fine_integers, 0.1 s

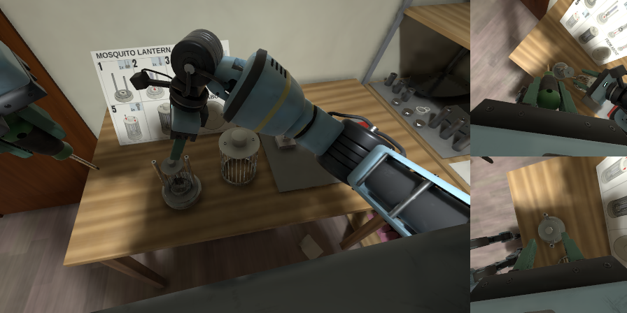R 510 52 973, 0 38 -93, 100 -2 -1, 50. L 403 190 1140, 35 4 -94, 45 -88 14, 32. Base. Head -12 52. Camera 172 -16 1338, 60 -13 -79, -21 -98 0
51009,5152,97348,-20297,-19883,-3906,5021,40328,19030,113983,29463,7520,5486,3240,0,0,0,-2087,9090

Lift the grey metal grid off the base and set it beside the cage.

51019,5256,97105,-20285,-19882,-3915,5021,40323,19040,114037,29459,7521,5496,16,-7,-1,1,-2081,9089
